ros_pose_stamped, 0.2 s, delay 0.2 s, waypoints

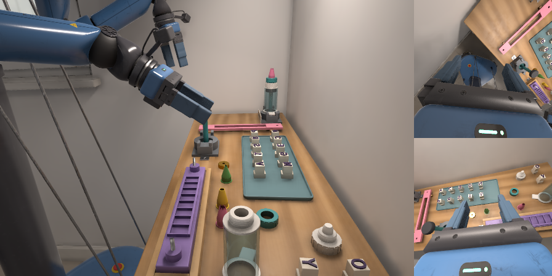R 343 -256 167, 75 -35 -57, -43 -90 -1, 66. L 402 171 218, 18 -6 -98, 18 -98 10, 94. Base. Camera 170 -747 312, 31 88 -37, 93 -35 -5
right_pose: {position: {x: 0.3434, y: -0.2563, z: 0.1670}, orientation: {x: 0.863, y: -0.195, z: 0.455, w: 0.099}}
right_gripper: {position: 0.0656}
left_pose: {position: {x: 0.4015, y: 0.1708, z: 0.2181}, orientation: {x: 0.991, y: 0.095, z: 0.086, w: 0.041}}
left_gripper: {position: 0.0940}
base: {forward: 0.0000, left: 0.0000, turn_left: 0.000}

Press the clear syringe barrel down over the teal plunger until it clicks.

right_pose: {position: {x: 0.3387, y: -0.2861, z: 0.1663}, orientation: {x: 0.848, y: -0.266, z: 0.438, w: 0.137}}
left_pose: {position: {x: 0.4014, y: 0.1710, z: 0.2183}, orientation: {x: 0.991, y: 0.095, z: 0.086, w: 0.039}}
base: {forward: -0.0001, left: 0.0001, turn_left: 0.001}
